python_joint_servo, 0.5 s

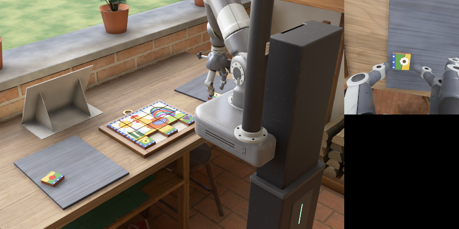R joints 16 46 -27 104 21 44 6, 493 -324 61, 0 0 -100, 19 -98 0, 61, tips 0 -43 176, 30 119 162, 0 41 178, -30 125 156. Torso joints 820. Base. Camera -649 971 906, 65 -58 -49, -67 -74 -2
arm.servo_j([0.271, 0.807, -0.473, 1.815, 0.373, 0.764, 0.100])
arm.gripper.move(0.061)
arm.move_thumb(0.000, -0.043, 0.176)
arm.move_index(0.030, 0.119, 0.162)
arm.move_middle(0.000, 0.041, 0.178)
arm.move_ring(-0.030, 0.125, 0.156)
torso.move(0.820)
base.move(0.000, 0.000, 0.000)

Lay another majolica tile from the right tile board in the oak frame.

arm.servo_j([0.290, 0.852, -0.445, 1.807, 0.410, 0.717, 0.095])
arm.gripper.move(0.056)
arm.move_thumb(0.000, -0.039, 0.176)
arm.move_index(0.030, 0.124, 0.157)
arm.move_middle(0.000, 0.037, 0.178)
